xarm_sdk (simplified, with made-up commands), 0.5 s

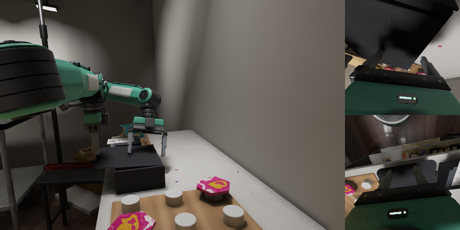R 506 13 121, 1 1 -100, 1 100 1, 60. L 669 23 85, -16 -51 -85, 98 -1 -18, 110. Base. Camera 593 -729 345, 22 96 -17, 97 -23 -3
right.set_servo_cartesian([506.4, 13.4, 121.3, 179.5, 0.5, 179.4])
right.set_gripper_position(463)
left.set_servo_cartesian([669.4, 23.0, 85.1, -168.0, 30.0, 95.2])
left.set_gripper_position(850)
base.move(0.0, 0.0, 0.0)

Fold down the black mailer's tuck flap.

right.set_servo_cartesian([506.3, 23.6, 116.5, 179.2, -0.1, 179.4])
left.set_servo_cartesian([668.7, 22.5, 84.5, -168.0, 29.9, 95.1])
